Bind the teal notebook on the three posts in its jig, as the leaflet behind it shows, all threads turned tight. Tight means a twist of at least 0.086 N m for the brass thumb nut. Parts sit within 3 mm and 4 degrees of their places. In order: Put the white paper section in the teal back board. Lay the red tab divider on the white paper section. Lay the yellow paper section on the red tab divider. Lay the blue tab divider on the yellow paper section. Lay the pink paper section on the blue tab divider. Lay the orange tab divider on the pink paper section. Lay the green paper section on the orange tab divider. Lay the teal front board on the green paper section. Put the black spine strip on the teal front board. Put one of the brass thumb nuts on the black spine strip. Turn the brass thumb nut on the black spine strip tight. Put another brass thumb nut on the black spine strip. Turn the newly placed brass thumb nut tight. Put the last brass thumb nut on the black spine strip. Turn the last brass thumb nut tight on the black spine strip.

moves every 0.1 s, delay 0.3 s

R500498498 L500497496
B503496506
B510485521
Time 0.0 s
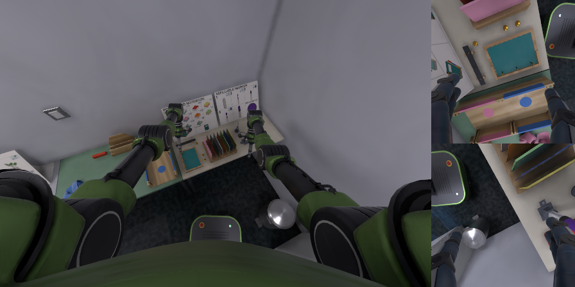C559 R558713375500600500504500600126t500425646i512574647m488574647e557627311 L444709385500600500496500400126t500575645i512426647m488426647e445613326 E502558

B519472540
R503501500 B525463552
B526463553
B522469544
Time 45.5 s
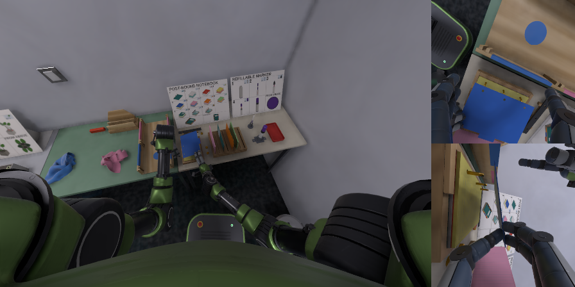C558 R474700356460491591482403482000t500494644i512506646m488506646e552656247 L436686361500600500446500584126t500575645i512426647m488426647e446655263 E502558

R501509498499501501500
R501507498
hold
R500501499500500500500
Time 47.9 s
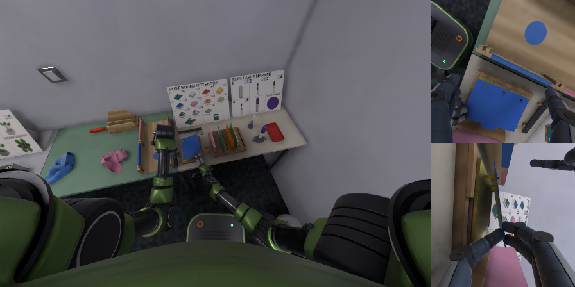C558 R474706356460498592481402490000t500493644i512507646m488507646e551656248 L436686361500600500446500584126t500575645i512426647m488426647e446655263 E502558

hold
hold
R501499498
R502499493496501498500
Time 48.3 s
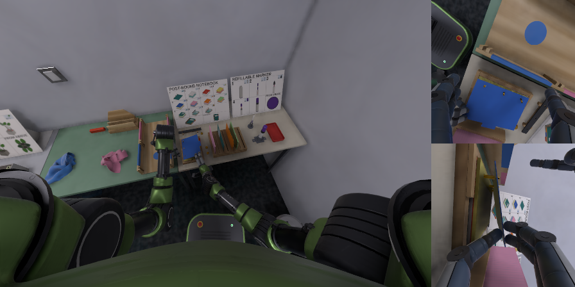C558 R474706356460498592481402490003t500490644i512510646m488510646e551656248 L436686361500600500446500584126t500575645i512426647m488426647e446655263 E502558

R504499486492502496500
R505499480488503495500
R506499477487503493500
R508497483492502489500
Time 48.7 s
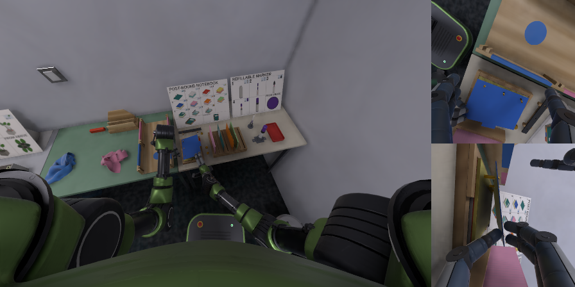C558 R475706355461501592479402493003t500490644i512510646m488510646e552656247 L436687361500600500446500584126t500575645i512426647m488426647e446655263 E502558

R512495491498500483500i500501500m500501500
R518491498505499476500t500498500i500502500m500502500
R523488502509498469500
R526487503511498465500t500497501
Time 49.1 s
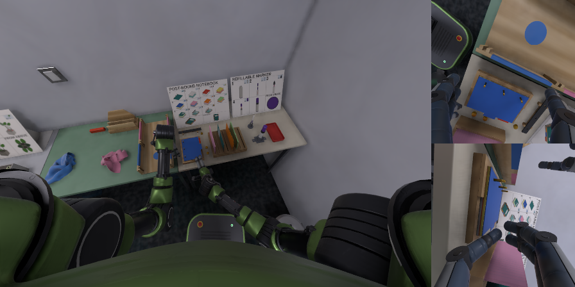C558 R477706349464515592469405503003t500490644i512510646m488510646e555656245 L436686361500600500446500584126t500575645i512426647m488426647e446655263 E502558

R528486503511498463500i500501500
R528486503512498463500
R528486503512498463500
R528486504512498463500
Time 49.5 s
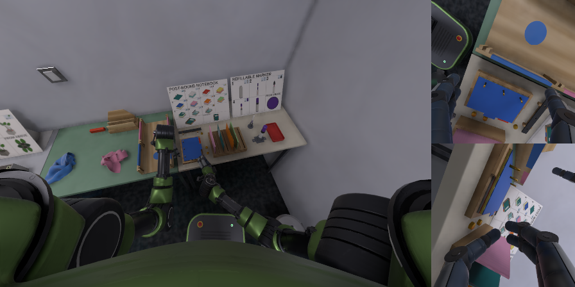C558 R485702350467518593438422494008t500487645i512512646m488512646e556656244 L436686361500600500446500584126t500575645i512426647m488426647e446655263 E502558

R528486504512498463500
R528486504512498463500
R527487503512498463500
R524488502510499467500
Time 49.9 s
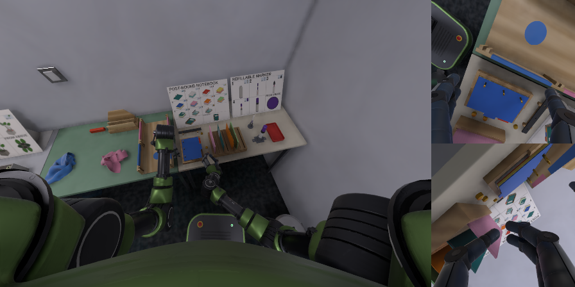C558 R493698351472519594413454484008t500487645i512512646m488512646e558656242 L436686361500600500446500584126t500575645i512426647m488426647e446655263 E502558

R520490501509499473500
R514493501506500482500
hold
R503498500
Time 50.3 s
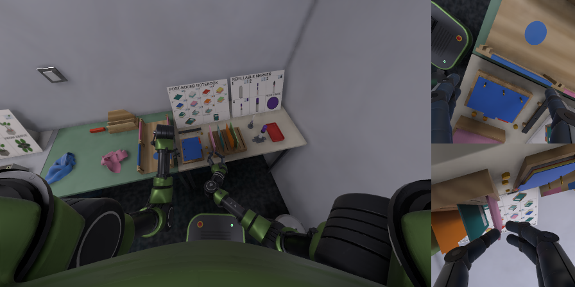C558 R501694352477519596403491478008t500487645i512512646m488512646e559656241 L436686361500600500446500584126t500575645i512426647m488426647e446655263 E502558

hold
R500499499
hold
R499500504
